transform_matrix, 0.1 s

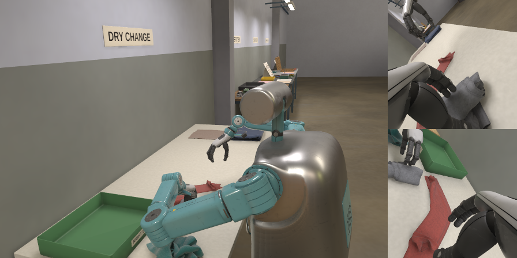R 498 -371 965, 5 5 -100, 70 71 7, 54, tips 15 12 125, 21 81 126, 4 81 126. L 478 -45 865, 3 -16 -99, -17 97 -16, 57, tips 15 -11 125, 21 -83 125, 4 -83 125. Base. Camera -170 957 1539, 50 -82 -26, -86 -51 -5
right matrix: -0.710 0.702 0.049 0.498 0.704 0.709 0.046 -0.371 -0.002 0.067 -0.998 0.965; gripper: 0.054; thumb: 0.015 0.012 0.125; index: 0.021 0.081 0.126; middle: 0.004 0.081 0.126
left matrix: -0.985 -0.168 0.031 0.478 -0.171 0.973 -0.156 -0.045 -0.004 -0.159 -0.987 0.865; gripper: 0.057; thumb: 0.015 -0.011 0.125; index: 0.021 -0.083 0.125; middle: 0.004 -0.083 0.125
base: 0.000 0.000 0.000

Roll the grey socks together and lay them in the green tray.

right matrix: -0.711 0.702 0.048 0.498 0.704 0.709 0.046 -0.371 -0.002 0.067 -0.998 0.965; index: 0.021 0.082 0.126
left matrix: -0.985 -0.168 0.031 0.478 -0.171 0.973 -0.156 -0.045 -0.003 -0.159 -0.987 0.862; middle: 0.004 -0.082 0.125
